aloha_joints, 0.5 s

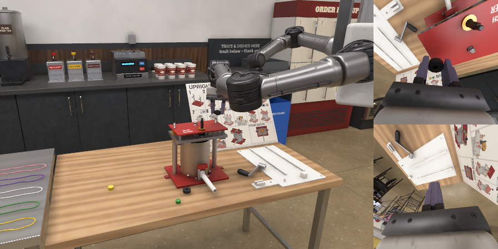R joints 104 48 -118 117 104 -61 -148, 433 -185 301, -13 25 -96, 47 -84 -28, 0. L joints 74 36 -78 101 78 -95 -16, 522 151 295, -1 1 -100, 98 19 -1, 30. Torso joints 431. Base. Camera 160 1262 631, 39 -86 -33, -91 -42 1
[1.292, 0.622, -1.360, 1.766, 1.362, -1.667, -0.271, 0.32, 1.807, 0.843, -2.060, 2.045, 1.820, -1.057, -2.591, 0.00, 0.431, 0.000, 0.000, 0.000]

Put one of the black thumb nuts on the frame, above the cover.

[1.290, 0.536, -1.360, 1.678, 1.339, -1.657, -0.208, 0.22, 1.807, 0.843, -2.060, 2.046, 1.820, -1.056, -2.591, 0.00, 0.431, 0.000, 0.000, 0.000]
